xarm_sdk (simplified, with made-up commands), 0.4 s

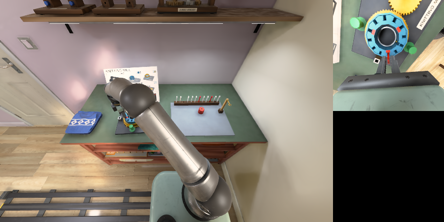R 486 446 114, 0 0 -100, -83 -56 0, 13. Base. Head 0 50. Camera 10 150 724, 64 0 -77, 0 -100 0
arm.set_servo_cartesian([485.8, 446.5, 114.3, -180.0, 0.0, -56.3])
arm.set_gripper_position(99)
base.move(0.0, 0.0, 0.0)
head.move(0.1, 50.0)

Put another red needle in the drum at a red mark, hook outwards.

arm.set_servo_cartesian([485.7, 447.4, 131.4, -179.8, 0.0, -56.2])
arm.set_gripper_position(93)
